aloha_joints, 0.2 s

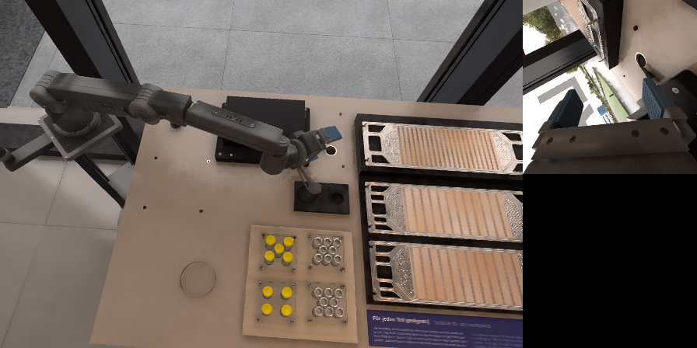R joints -30 71 25 63 54 -157, 577 457 1005, 12 90 -43, -24 -39 -89, 94. Camera 814 15 1787, -32 30 -90, 66 75 1
[-0.521, 1.230, 0.440, 1.094, 0.943, -2.747, 1.00]

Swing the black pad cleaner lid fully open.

[-0.483, 1.068, 0.722, 1.063, 0.998, -2.787, 1.00]
